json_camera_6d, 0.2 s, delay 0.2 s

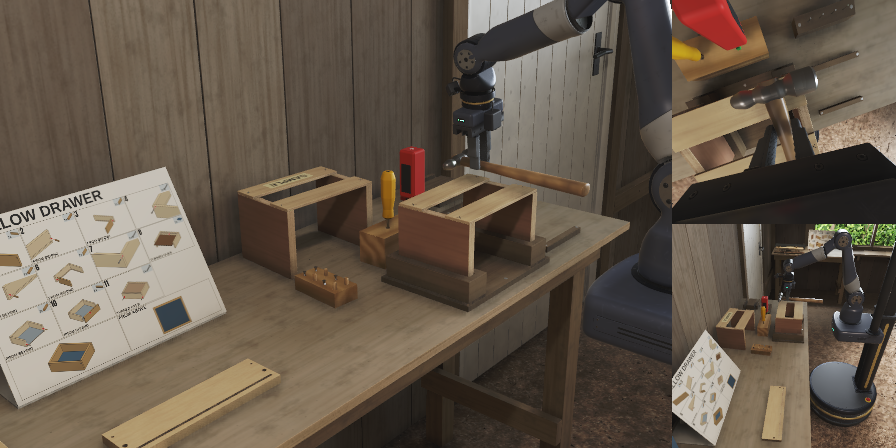R 297 -131 1681, 11 89 44, 70 -39 60, 23. Base. Camera 714, -3 -93 -36
{"arm": {"position": [0.297, -0.131, 1.681], "rotation": [-0.709, -0.243, 0.662, 0.696, -0.388, 0.604], "gripper": 0.023}, "base": [0.000, 0.000, 0.000]}

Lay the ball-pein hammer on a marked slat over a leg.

{"arm": {"position": [0.290, -0.125, 1.686], "rotation": [-0.729, -0.257, 0.635, 0.681, -0.375, 0.629], "gripper": 0.000}, "base": [0.000, 0.000, 0.000]}
